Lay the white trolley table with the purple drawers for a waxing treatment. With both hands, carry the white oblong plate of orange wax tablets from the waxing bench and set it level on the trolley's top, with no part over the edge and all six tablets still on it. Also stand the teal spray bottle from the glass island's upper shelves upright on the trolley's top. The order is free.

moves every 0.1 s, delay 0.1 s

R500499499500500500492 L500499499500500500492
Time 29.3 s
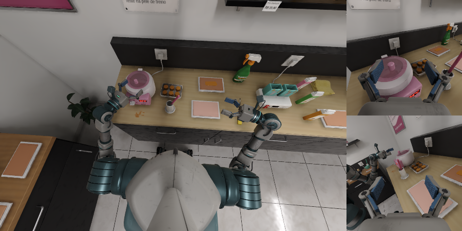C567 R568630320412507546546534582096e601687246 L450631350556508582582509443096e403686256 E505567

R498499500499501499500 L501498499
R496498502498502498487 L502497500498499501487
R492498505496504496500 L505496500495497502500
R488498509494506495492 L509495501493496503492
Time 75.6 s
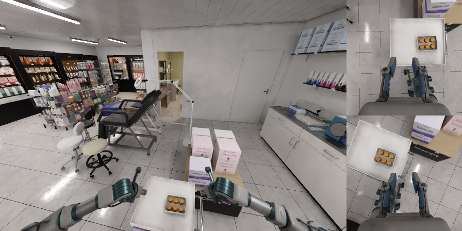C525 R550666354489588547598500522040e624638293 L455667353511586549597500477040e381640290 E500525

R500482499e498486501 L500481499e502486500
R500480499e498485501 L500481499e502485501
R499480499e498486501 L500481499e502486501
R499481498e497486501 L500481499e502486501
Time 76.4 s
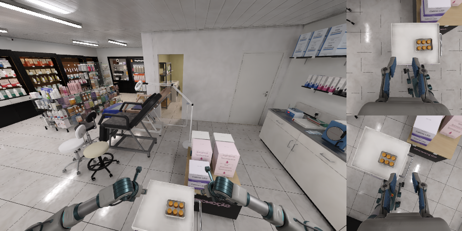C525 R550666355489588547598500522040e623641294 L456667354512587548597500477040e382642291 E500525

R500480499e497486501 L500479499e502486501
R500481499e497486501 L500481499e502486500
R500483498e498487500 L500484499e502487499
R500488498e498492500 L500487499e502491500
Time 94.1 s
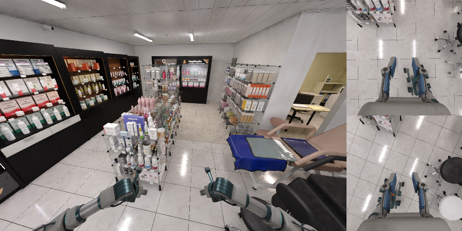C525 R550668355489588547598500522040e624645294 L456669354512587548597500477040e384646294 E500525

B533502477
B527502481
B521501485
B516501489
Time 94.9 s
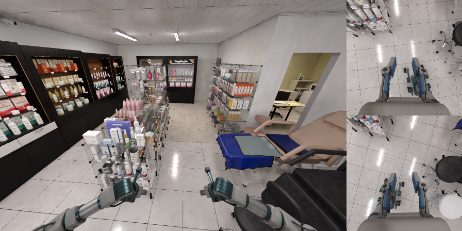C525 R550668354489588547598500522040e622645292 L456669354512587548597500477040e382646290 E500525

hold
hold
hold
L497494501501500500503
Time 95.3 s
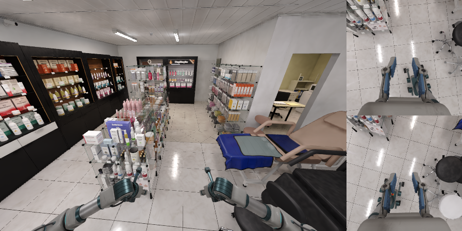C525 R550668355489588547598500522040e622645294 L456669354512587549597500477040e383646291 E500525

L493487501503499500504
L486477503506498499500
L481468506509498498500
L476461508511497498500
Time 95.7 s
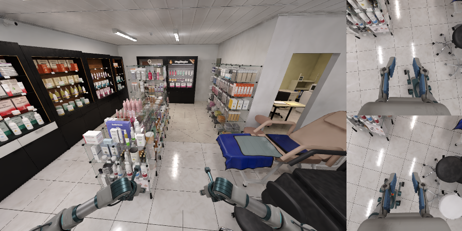C525 R550668355489588547598500522040e622645294 L452664356511584553598500479044e380644290 E500525

L472456510513496498504
L471455510513496498500
L472454510513497498500
L472454510513497498500
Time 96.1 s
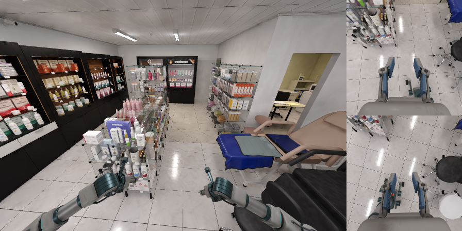C525 R550668355489588547598500522040e622645294 L441646360511573568599501484048e374638283 E500525

L472453510513496498500
L471454508513496498500
L470457504512496499503
L470462495510497499500
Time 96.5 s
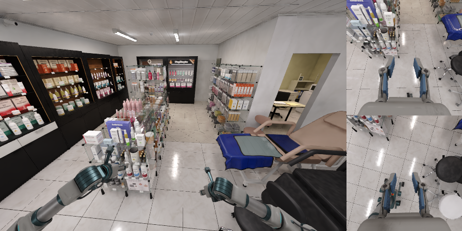C525 R550668355489588547598500522040e622645294 L428626365509559581599500489048e370634277 E500525

L469467486509498499500
L466471477508498500500
L465475470506498500500
L464477467505498500500
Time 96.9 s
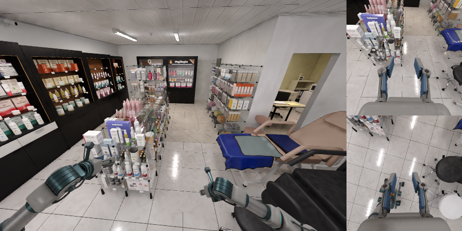C525 R550668355489588547598500522040e622645293 L414612360506547588600501493051e364629263 E500525

L464478466505498500500
L465478466504498500500
L465478466504498500500e500480442
L465478466504498500500e504485443
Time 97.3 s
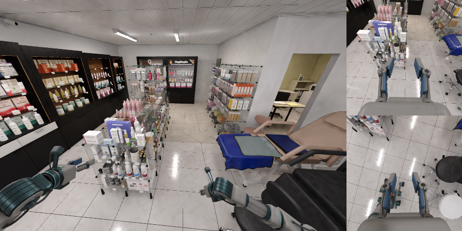C525 R550668355489588547598500522040e623645294 L396601344503540592600501497051e360618231 E500525

L465477466505498500500e508489448
L465477467505499500500e510494455
L465478467504499500500e510499463
L464478467504498500500e509505468
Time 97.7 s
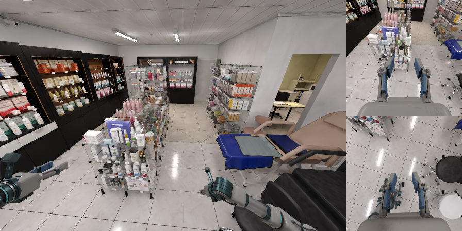C525 R550668356489588547598500522040e623645294 L382593331501533594600501499051e363615214 E500525

L465478467505498500500
L465478467505498500500
L466478467504498500500
L465477466504498500500
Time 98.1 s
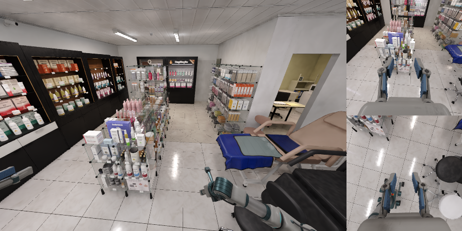C525 R550668356489588547598500522040e623645294 L366584317498526597600501502051e367618200 E500525

L465477467504498500500
L469480470504498500500
L474483474504498500500
L482487482
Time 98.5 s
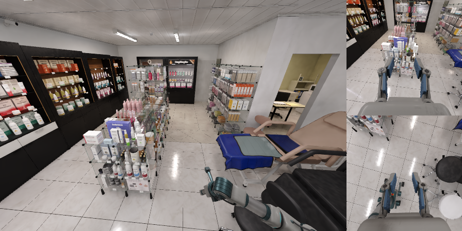C525 R550668356489588547598500522040e623645295 L351575303496520598600500504051e369621196 E500525

L490491489501499500500
L497495495
hold
hold
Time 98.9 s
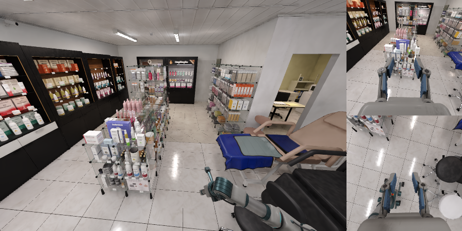C525 R550668356489588547598500522040e623645295 L345572298495518598600500505051e369622196 E500525

hold
hold
L503498498
hold
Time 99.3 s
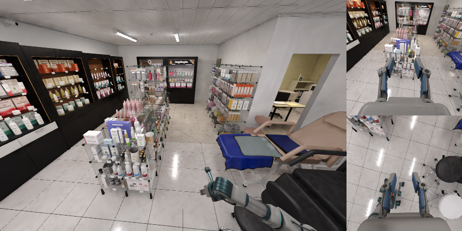C525 R550668356489588547598500522040e623645295 L345572298495518598600500506051e369622196 E500525

hold
hold
L502498499 B501500500
Le498502504 B504500500
L502498499 B509499500
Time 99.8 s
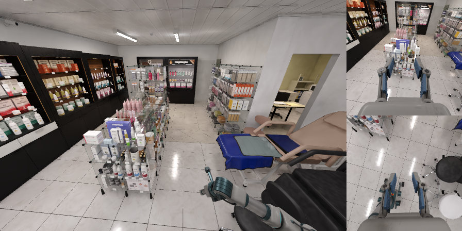C525 R550668356489588547598500522040e623645295 L345572298495518598600500506051e370622196 E500525

B514499500
B519498500
B524498500
B528498500
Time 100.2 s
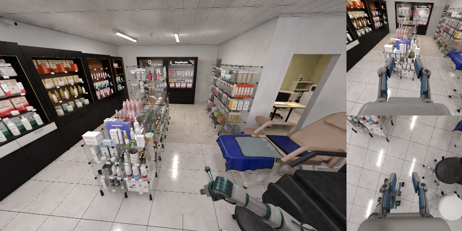C524 R551667356489587547598500522040e623645296 L345571298495517598600500505051e369622197 E500525

B533497501
B537497501
B542497500
B546496500
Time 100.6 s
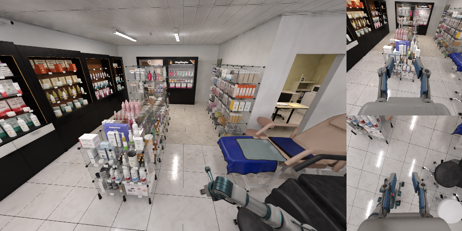C525 R551667356489587547598500522040e623645298 L345571298495518598600500506051e369622200 E500525

B550495501
B553496501
B556496500
B559495500
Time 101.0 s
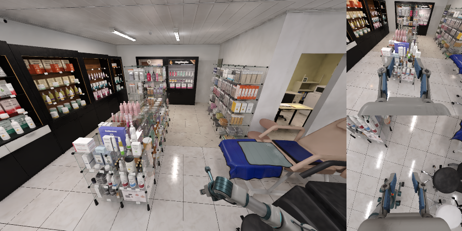C525 R551667356489588547598500522040e623645295 L345571298495518598600500506051e369622197 E500525

B562494501
B566494501
B567495500
B568495500
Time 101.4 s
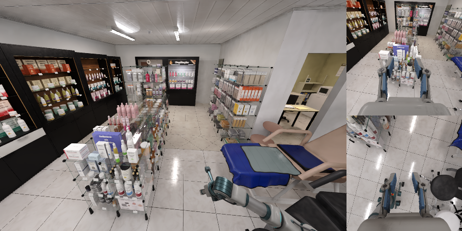C524 R551667356490587547598500522040e623645296 L345571298495517598600500506051e369622197 E500525

B571494501
B572494501
B573494501
B573494501
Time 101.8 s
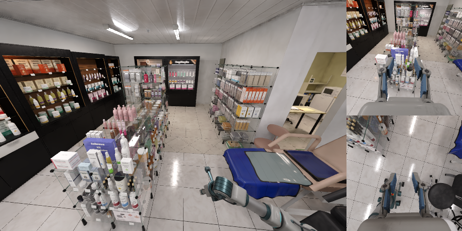C525 R550667356489588547598500522040e623645299 L345571298495518598600500506051e370622200 E500525

B575493501
B574493500
B574494500
B572495501
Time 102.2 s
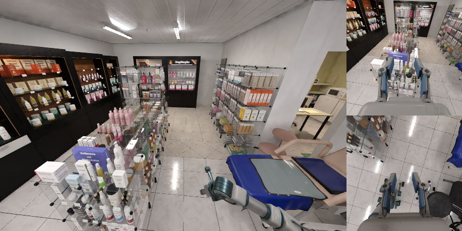C525 R551667356490588547598500522040e623645295 L345571298495518598600500506051e370622196 E500525

B572494501
B571494501
B568494501
B566494500
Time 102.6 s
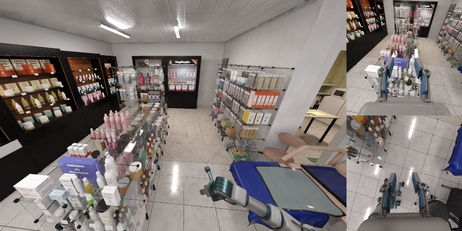C525 R550667356489588547598500522040e623645295 L345571297495518598600500506051e369622196 E500525

B564495500
B562495501
B559495501
B555495500
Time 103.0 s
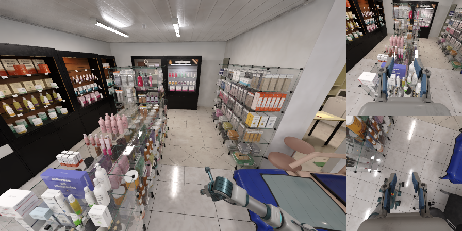C525 R550667356489588547598500522040e623645294 L345571297495518598600500506051e369622196 E500525

B552496500
B549496501
B545496501
B540497500
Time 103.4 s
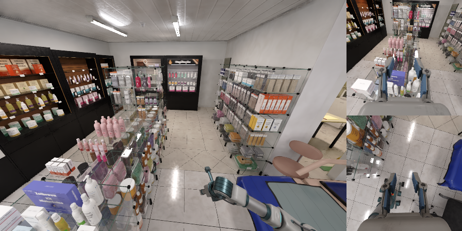C525 R550667356489588547598500522040e623645297 L345571297495518598600500506051e369622198 E500525

B536497500
B532497500
B528498500
B523498500
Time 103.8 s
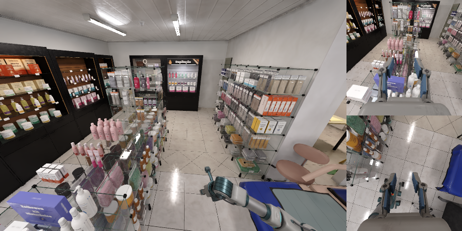C525 R550667355489588547598500522040e623645294 L345571297495518598600500506051e369622195 E500525

B517498500
B513499500
B508500500
hold
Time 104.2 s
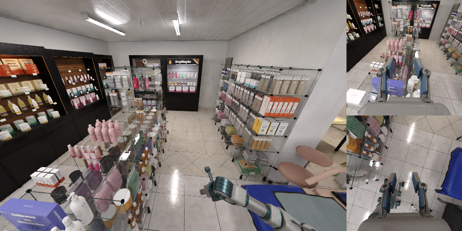C525 R550667355489588547598500522040e622645294 L345571297495518598600500506051e369622195 E500525

B503500500
B507499501
B512498501
B517498500
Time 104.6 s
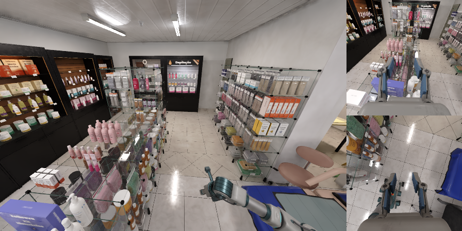C524 R550667356490587547598500522040e623645296 L345571297495517598600500506051e369622197 E500525

B523498500
B528498500
B532497500
B537497500
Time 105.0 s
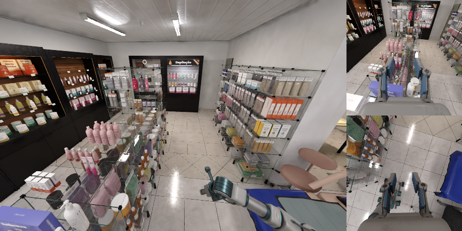C525 R551667356489588547598500522040e623645297 L346571298495518598600500505051e369622199 E500525

B542496501
B546496501
B549496500
B553495500
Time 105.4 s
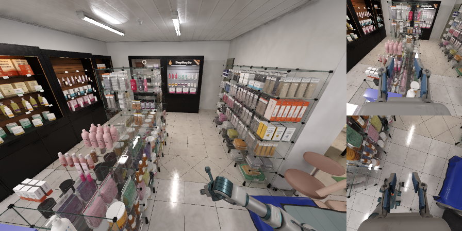C525 R551667356490588547598500522040e623645298 L345571298495518598600500506051e369622200 E500525

B557495501
B560495501
B563495500
B566494500
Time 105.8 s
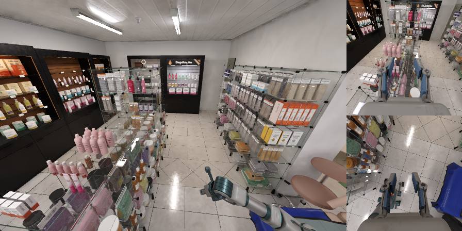C525 R551667356489588547598500522040e623645295 L345571298495518598600500506051e369622197 E500525

B568494501
B569494501
B571493500
B572493500
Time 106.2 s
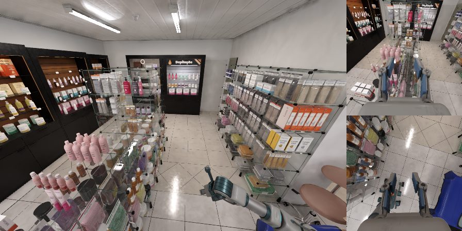C525 R551667356489588547598500522040e623645295 L345571298495518598600500506051e369622196 E500525

B573494501
B575494501
B574493501
B573493501
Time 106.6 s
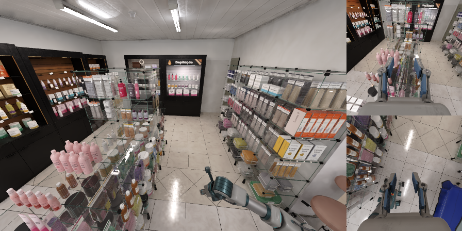C525 R550667356489588547598500522040e623645295 L345571297495518598600500506051e369622196 E500525

B572494500
B571494500
B570494501
B569494501
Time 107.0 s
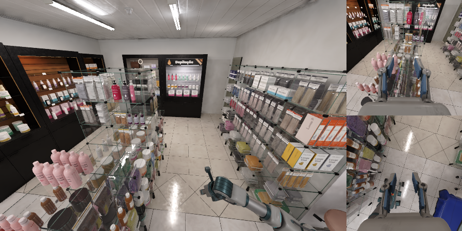C525 R550667356489588547598500522040e623645294 L345571297495518598600500506051e369622196 E500525

B566494500
B564494500
B563494501
B559495501
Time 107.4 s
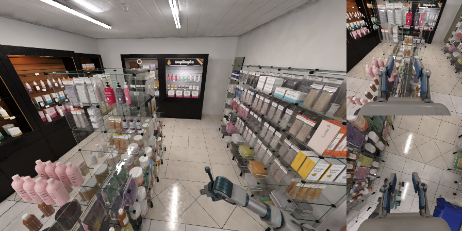C525 R550667356489588547598500522040e623645298 L345571297495518598600500506051e370622199 E500525

B554495500
B552495500
B547496501
B543496501
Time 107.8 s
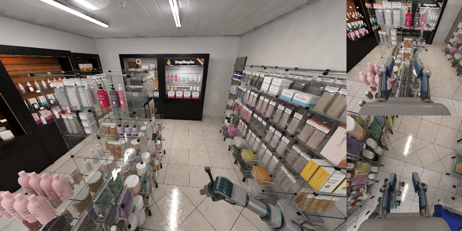C525 R550667355489588547598500522040e623645294 L345571297495518598600500506051e369622195 E500525

B539496500
B535497500
B530498500
B525498500
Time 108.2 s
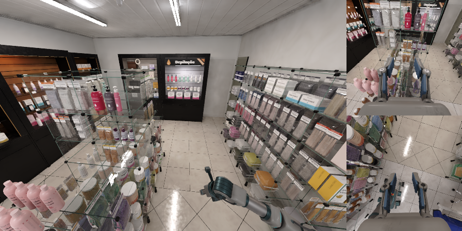C525 R550667355489588547598500522040e623645294 L345571297495518598600500506051e369622195 E500525

B520498500
B514499500
B510499500
hold
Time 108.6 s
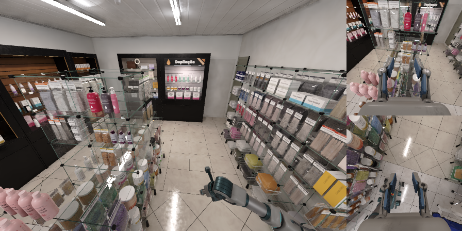C525 R550668355489588547598500522040e623645294 L345571297495518598600500506051e369622195 E500525

hold
hold
hold
hold
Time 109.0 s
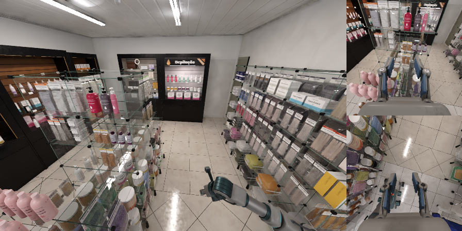C525 R550667356489588547598500522040e623645295 L345571297495518598600500506051e369622196 E500525

hold
B501500500
B506499501
B514499502
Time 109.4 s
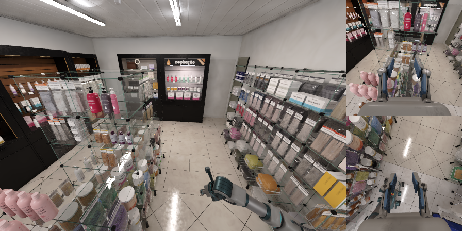C525 R550667356490588547598500522040e623645295 L345571298495518598600500506051e369622196 E500525

B523498503
B531497504
B539496506
B546495507
